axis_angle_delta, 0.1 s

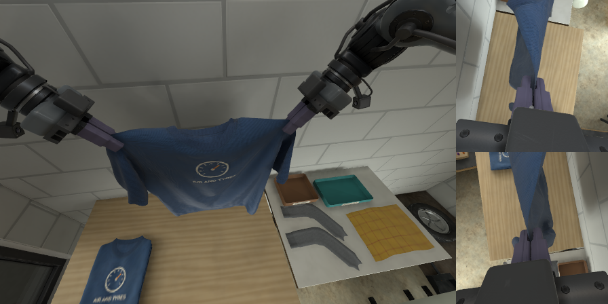R 520 -203 790, 0 53 -85, 100 0 0, 6. L 520 202 791, 0 -53 -85, -100 1 0, 6. Base. Head -8 48. Camera 238 -11 1038, 66 -9 -74, -14 -99 0

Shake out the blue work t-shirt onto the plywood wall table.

right position: 0.8 0.0 0.0; rotation: -0.14 -0.99 0.00 1.5; gripper: 0.0
left position: 0.8 0.1 0.0; rotation: 0.18 -0.98 0.00 1.6; gripper: 0.7
base: 0.0 0.0 0.0
head: -0.1 0.1
